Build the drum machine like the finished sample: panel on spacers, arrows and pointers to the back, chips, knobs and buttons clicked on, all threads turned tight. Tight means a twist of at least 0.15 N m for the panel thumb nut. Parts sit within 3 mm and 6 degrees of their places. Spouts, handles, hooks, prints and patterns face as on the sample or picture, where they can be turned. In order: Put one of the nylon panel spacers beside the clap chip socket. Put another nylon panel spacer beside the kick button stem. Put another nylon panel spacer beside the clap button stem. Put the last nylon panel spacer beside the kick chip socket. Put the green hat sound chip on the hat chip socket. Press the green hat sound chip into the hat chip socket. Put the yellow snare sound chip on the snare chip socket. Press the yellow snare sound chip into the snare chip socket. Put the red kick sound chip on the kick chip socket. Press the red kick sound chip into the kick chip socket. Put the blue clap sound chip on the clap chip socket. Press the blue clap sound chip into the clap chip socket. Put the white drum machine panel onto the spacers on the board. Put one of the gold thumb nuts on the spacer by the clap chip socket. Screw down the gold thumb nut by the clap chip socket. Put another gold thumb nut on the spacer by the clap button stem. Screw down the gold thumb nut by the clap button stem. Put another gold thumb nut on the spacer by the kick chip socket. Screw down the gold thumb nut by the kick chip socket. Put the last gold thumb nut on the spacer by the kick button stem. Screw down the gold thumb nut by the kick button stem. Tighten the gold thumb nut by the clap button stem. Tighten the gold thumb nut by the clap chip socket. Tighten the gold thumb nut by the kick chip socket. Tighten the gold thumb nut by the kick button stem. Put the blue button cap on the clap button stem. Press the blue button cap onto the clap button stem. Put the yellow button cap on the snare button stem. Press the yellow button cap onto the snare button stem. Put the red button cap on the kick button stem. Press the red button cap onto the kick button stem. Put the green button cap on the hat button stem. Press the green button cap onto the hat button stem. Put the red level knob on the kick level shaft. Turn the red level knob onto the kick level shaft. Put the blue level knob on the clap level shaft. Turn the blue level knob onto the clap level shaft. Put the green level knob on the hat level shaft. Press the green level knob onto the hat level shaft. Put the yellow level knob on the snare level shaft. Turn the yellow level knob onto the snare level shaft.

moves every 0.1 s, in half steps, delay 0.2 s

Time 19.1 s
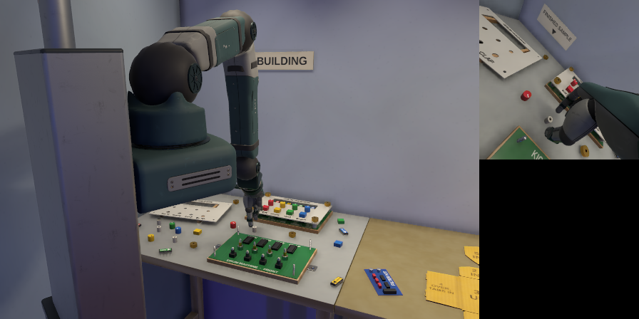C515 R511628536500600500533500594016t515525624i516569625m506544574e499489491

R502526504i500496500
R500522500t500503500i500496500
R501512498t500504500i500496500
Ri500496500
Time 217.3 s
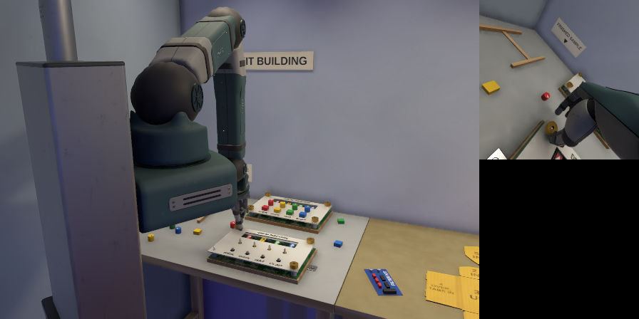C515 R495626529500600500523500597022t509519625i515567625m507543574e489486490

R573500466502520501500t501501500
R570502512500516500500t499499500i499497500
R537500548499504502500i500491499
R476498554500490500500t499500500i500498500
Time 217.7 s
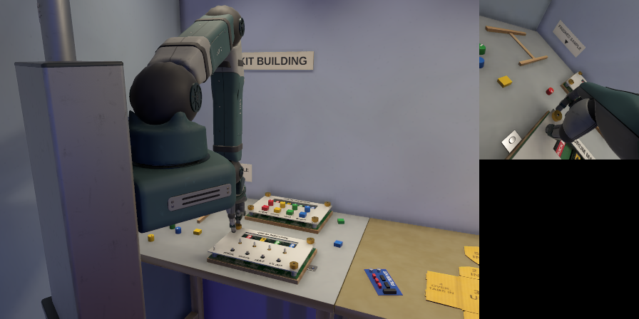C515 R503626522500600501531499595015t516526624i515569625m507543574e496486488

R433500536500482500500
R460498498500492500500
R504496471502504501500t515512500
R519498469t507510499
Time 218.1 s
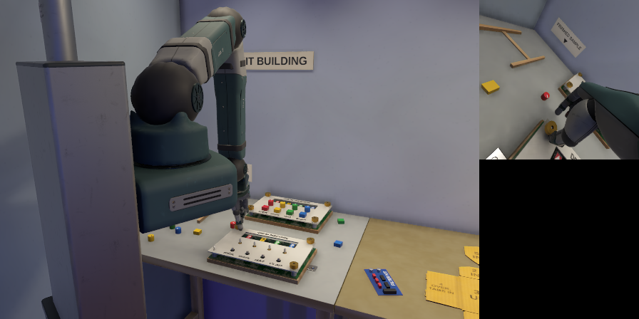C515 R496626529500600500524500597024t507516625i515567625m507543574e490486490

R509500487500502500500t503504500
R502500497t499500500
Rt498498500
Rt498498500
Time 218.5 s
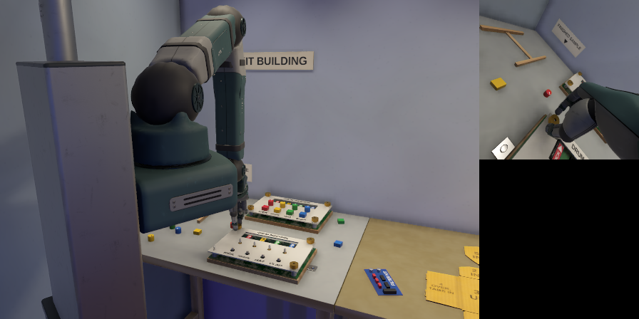C515 R498626525500600500526500596012t518529624i515567625m507543574e492485489

hold
hold
hold
R500486500t499490500i500509500
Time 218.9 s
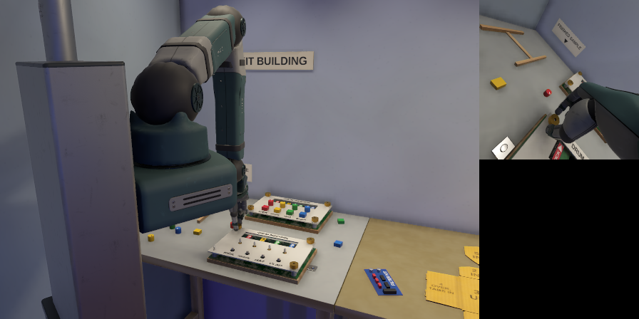C515 R498626525500600500527500596014t516527624i515567625m507543574e492485489

R496472499
R466468496500492500500t500492500
R433474492500484500500i500503500
R411486491500478500500
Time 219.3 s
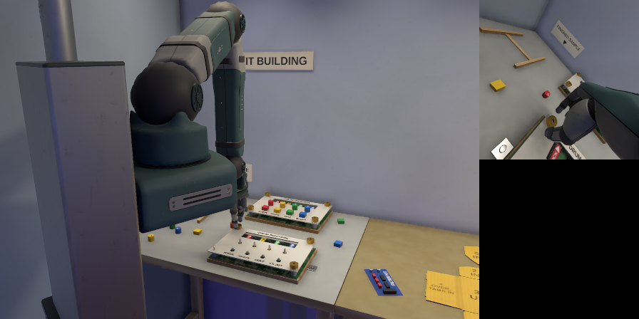C515 R496621524500600500524500597027t515518624i515576625m507543574e490481488

R400494489500476500500
R397500486500474500500
R396500488502474501500
R394500487499474502500
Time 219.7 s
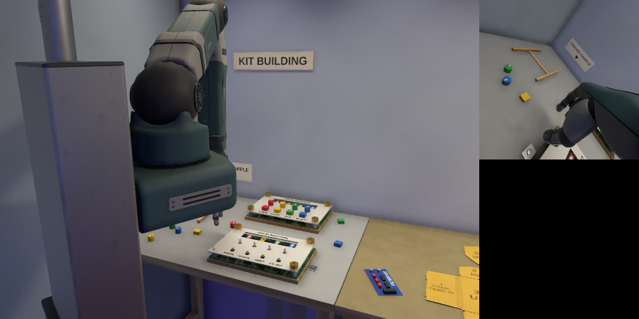C515 R478619522500600500509500600028t515517624i515577625m507543574e477478489

R393500488499474502500
R393500488502472501500
R394500487502472501500
R394500487499474502500
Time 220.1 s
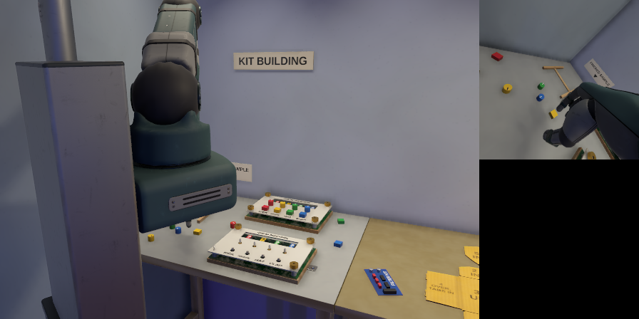C515 R456619520500600500489500599028t515517624i515577625m507543574e462479488

R393500486499474502500
R393500486500474500500
R403500485500476500500
R438500491500486500500
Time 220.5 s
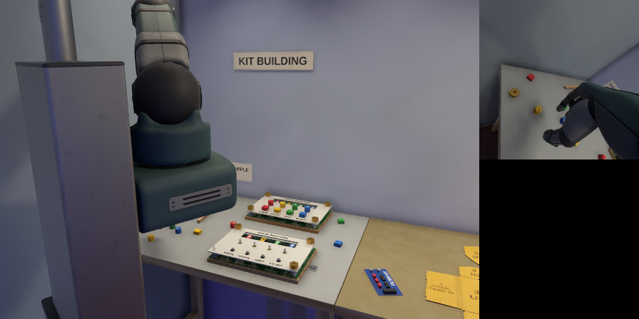C515 R434619517500600500469500595028t515517624i515577625m507543574e447479485

R476500495
hold
R498500499502500501500
hold
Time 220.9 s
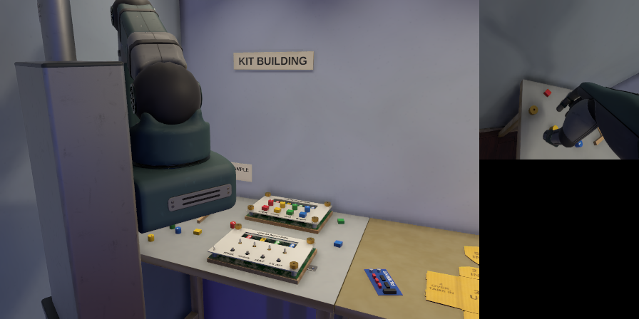C515 R424619516500600500461500592028t515517624i515577625m507543574e442479483

R498500499
hold
hold
Re499500504
Re497500508
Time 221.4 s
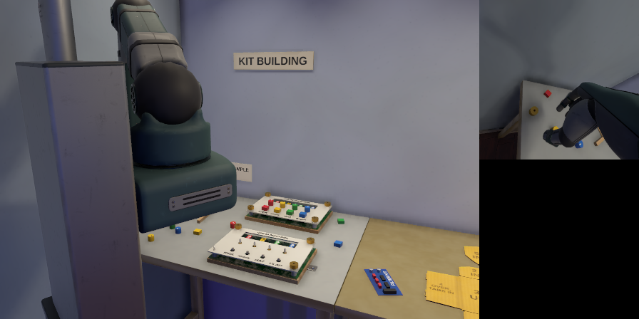C515 R424620516500600500461499592028t515517624i515577625m507543574e441479483

R500502500e496500509
Re495502511
Re495500514
Re495500514
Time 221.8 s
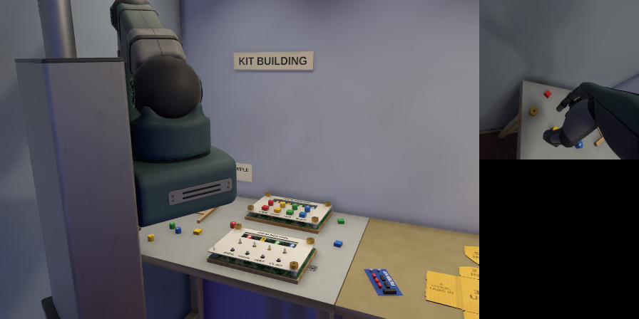C515 R424620516500600500461500592028t515517624i515577625m507543574e441479485

Re495500514
Re495500514
Re496500512
Re496500509
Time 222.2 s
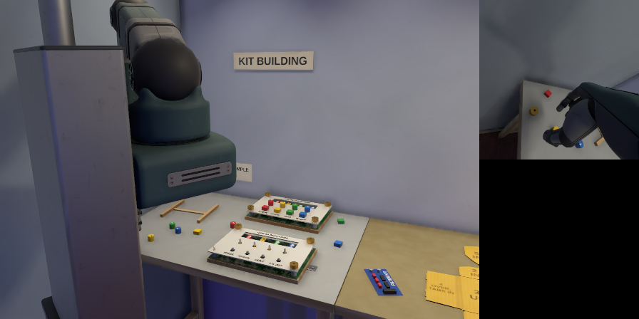C515 R424620516500600500461500592028t515517624i515577625m507543574e439479488

Re497500508
Re497500508
Re497500508
Re495500507
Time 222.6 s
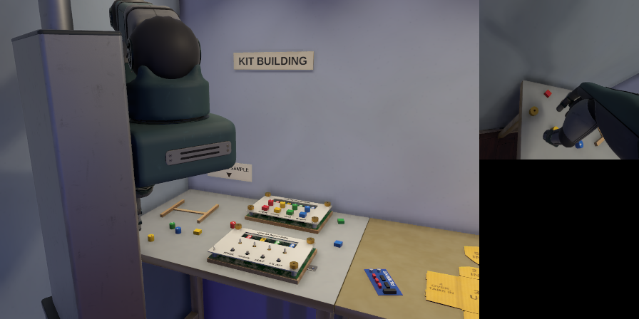C515 R424620515500600500461500592028t515517624i515577625m507543574e439479490

Re498500506
R500498500e497498505
Re498498503
Re498500503
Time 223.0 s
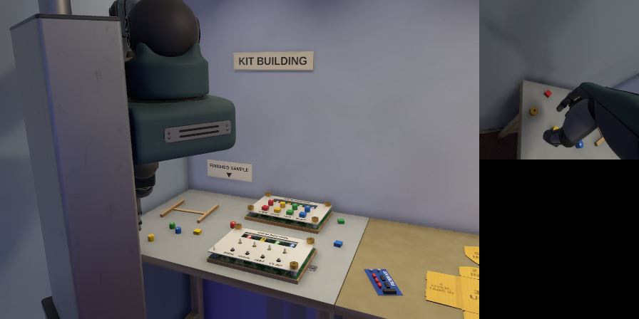C515 R423620516500600500461500592028t515517624i515577625m507543574e438479491

R501500498
hold
hold
hold
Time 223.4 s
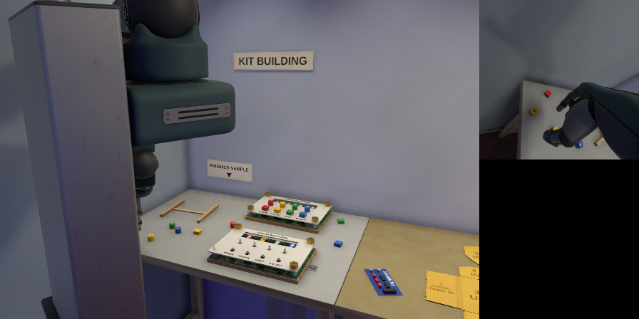C515 R423620516500600500461499592028t515517624i515577625m507543574e438479491

hold
R491504499500498500500
R481512496498494499500
R466524493498492499500
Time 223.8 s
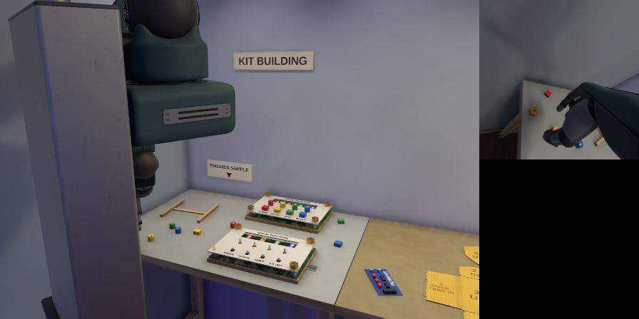C515 R423620516500600500460499592028t515517624i515577625m507543574e437479491

R456534493500490500500
R467532494500492500500
R483526496500496500500
R492514497
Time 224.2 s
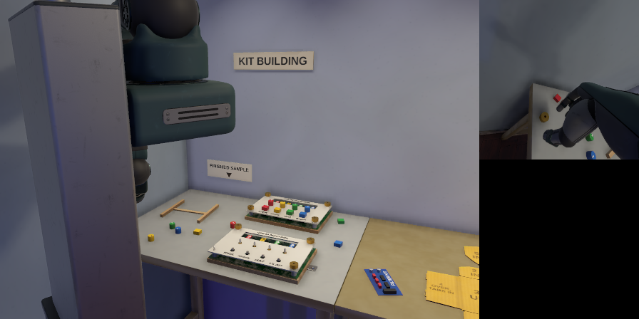C515 R416626514500600500455500589028t515517624i515577625m507543574e433485489

hold
hold
hold
hold
R498504506t500506500i500495500
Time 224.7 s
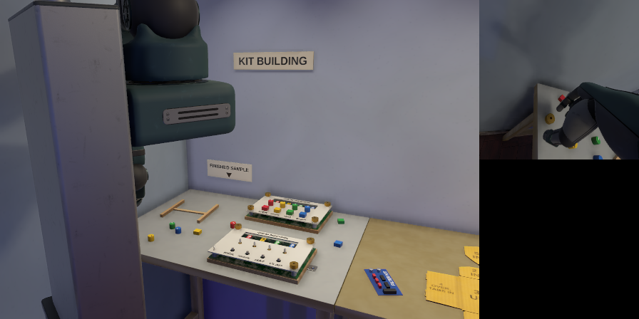C515 R415628514500600500454500589028t515517624i515577625m507543574e432487489

R494510513
R492518511i500495500
R494524508t500504500i500495500
R497524505t500504500i500495500
R499518502i500494500
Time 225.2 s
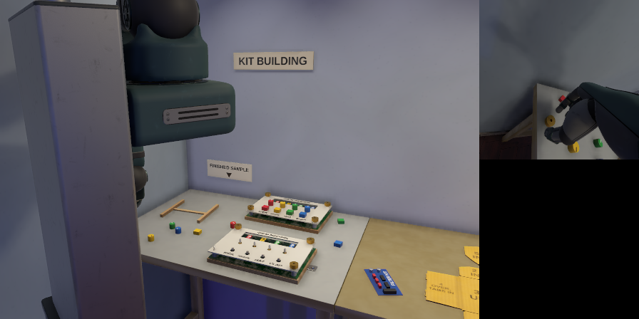C515 R413632516500600500454500589019t515523624i515571626m507543574e432491488

R500508500t500504500i500494500
Rt500504500i500494500
Rt499504500i500494500
Rt500504500i501494500
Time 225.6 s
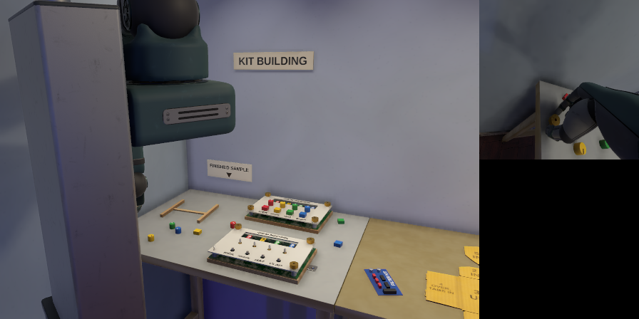C515 R413634517500600500454500589012t516527624i515565626m507543574e432494488

Rt500502499i500497499
Rt501507498i501493497m500500499
Rt501512497i502489496m500500497
Rt501513496i502488496
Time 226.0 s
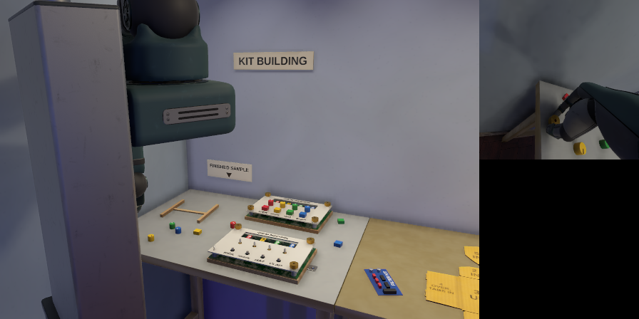C515 R413634517500600500454500589009t515528624i515561625m507544574e432494488

Rt501513496i502488496m500500497
Rm500500497
R500498500i502487496m500500497
R500484500t501512497m500500497
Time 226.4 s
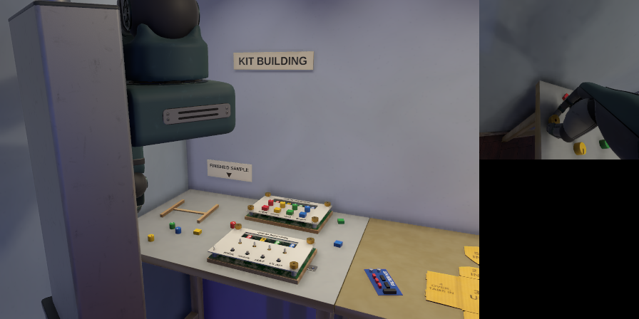C515 R413634517500600500454500589007t516530624i516561625m507544570e432494488

R503466500
R515442496500502500500m500500497
R531428490500506500500
R559442483500510500500i502488496m500500497
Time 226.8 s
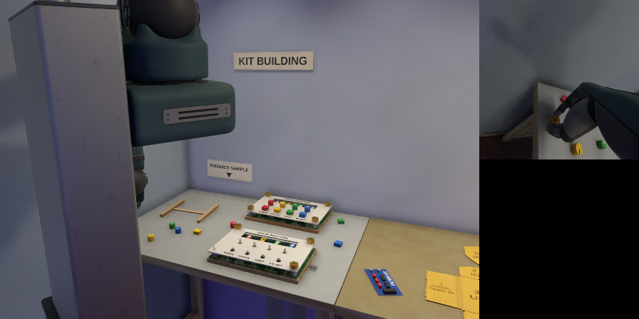C515 R414629517500600500454500589008t516529624i516560625m507544567e433486489

R581468479500516500500
R593488475500520500500
R597496473500522500500m500501498
R598500471498522499500
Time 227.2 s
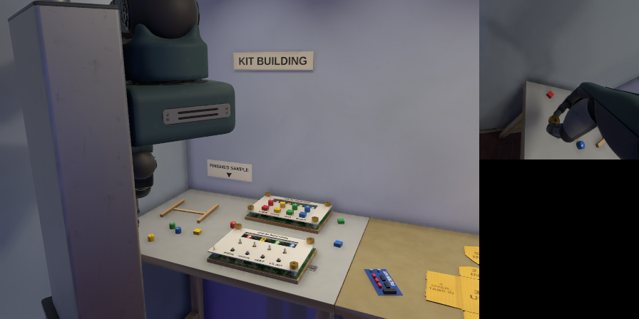C515 R430619512500600500465500594008t516530624i516560625m507544564e441478492

R601500471498524499500
R604500471500526500500
R605500469500528500500
R606502464500530500500
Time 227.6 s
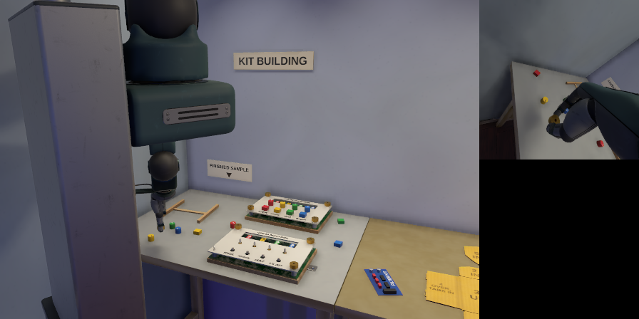C515 R448618506500600500480500598008t516530624i516560625m507545562e456480497

R605502459500532500500
R603502455500532500500
R596506455501532498500
R569512465501524498500
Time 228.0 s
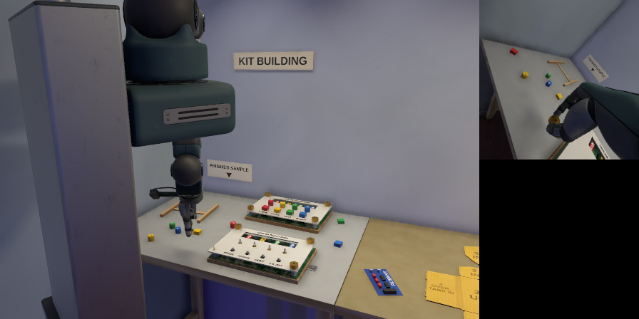C515 R472619497500600500506500600008t516530624i516560625m507545562e476483498

R541516480498514499500
R519512491498506499500
R507504497
hold
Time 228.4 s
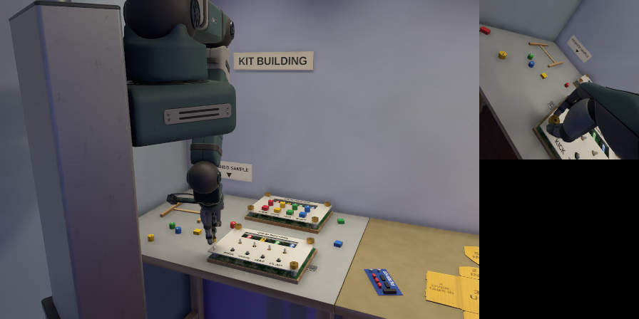C515 R482621492500600500519500598008t516530624i516560625m507545562e487487497

R503500500
hold
hold
hold
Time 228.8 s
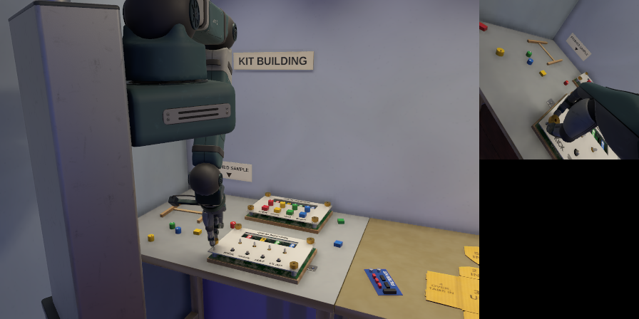C515 R483622492500600500519500598008t516530624i516560625m507545562e487487497

R498504499
R498508499
R498508499
R499506502
R500506503
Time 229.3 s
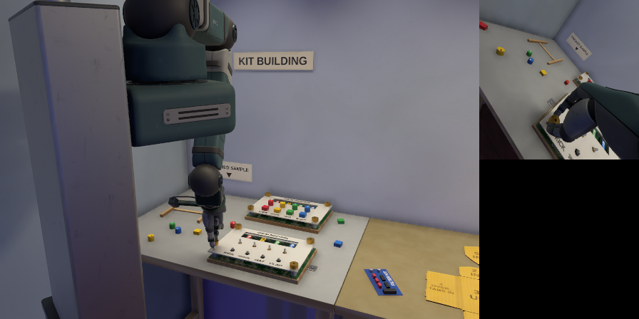C515 R482623492500600500519500598008t516530624i516560625m507545562e487489497

R500508500
R501508498
R500508500
hold
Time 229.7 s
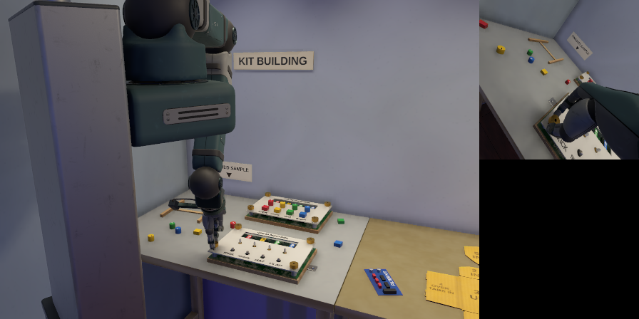C515 R482625492500600500519500598008t516530624i516560625m507545562e487490497

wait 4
Rt501507498i501494498
Rt500501500i500500501
Rt500498500i500502500
Rt500496500i500504500
Ri500503499
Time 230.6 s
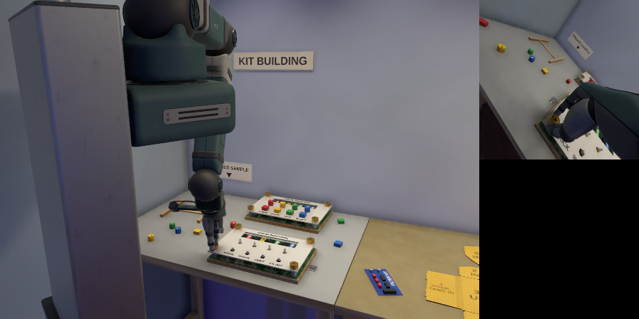C515 R482625492500600500519500598010t516528624i516562626m507545562e487491497

Ri500503500m500500501
Rt499500500i500503500m500499505
Ri499502500m500498507
R487500491500496500500m500498508
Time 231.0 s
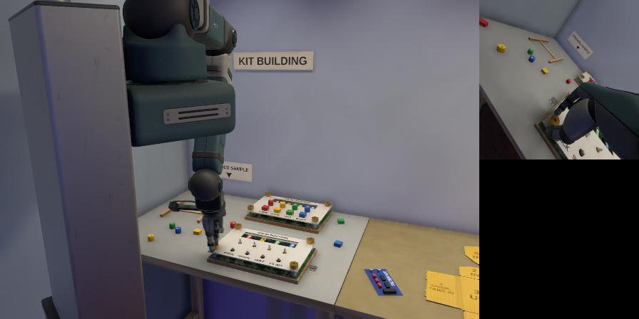C515 R482625492500600500519500598015t516525624i516566626m507544564e487491497

R462502478500488500500m500500503
R482502473500496500500m500500502
R543500474500518500500m499500502
R570500501500526500500
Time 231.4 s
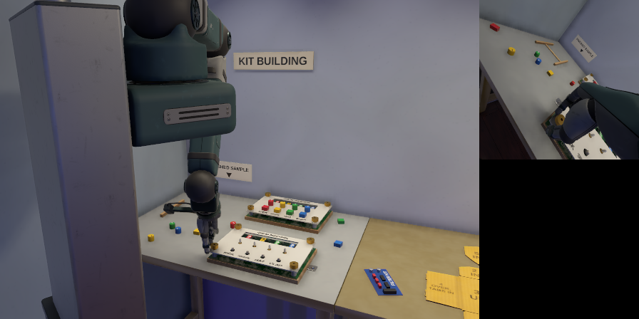C515 R480625488500600500517500599017t515526624i516572626m507543570e484493497

R555502536m500501503
R504498557500496500500i500495499m500501502
R440498543501476498500i500499499
R424500503501474498500
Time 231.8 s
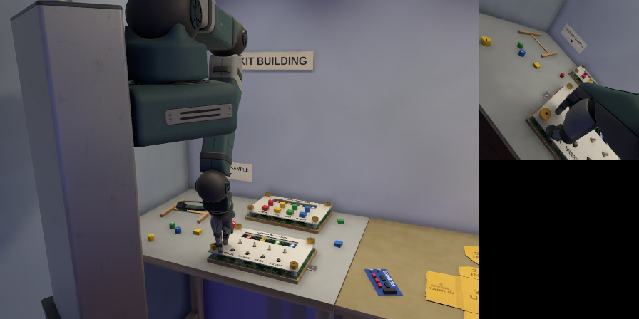C515 R485625495500600500521500598017t509524624i515567625m506543573e491490496

R450500460500486500500t513507500i500501500m500500501
R501500442499504502500t508509500i500500501
R560500457502524501500t502503500
R576500497502528501500t499500500
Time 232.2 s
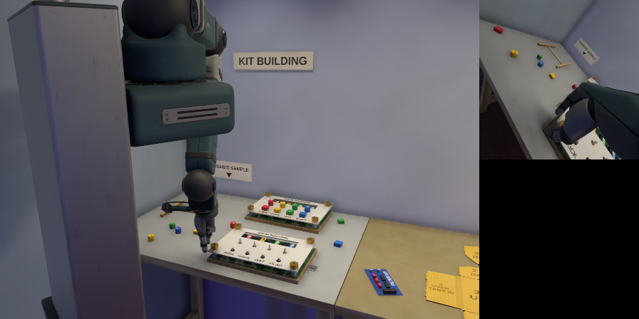C515 R479625488500600500516500599016t517527624i516571626m506543574e483492497

R553502535
R501500557500494500500i500496499
R442498545498476499500
R426498504498474499500
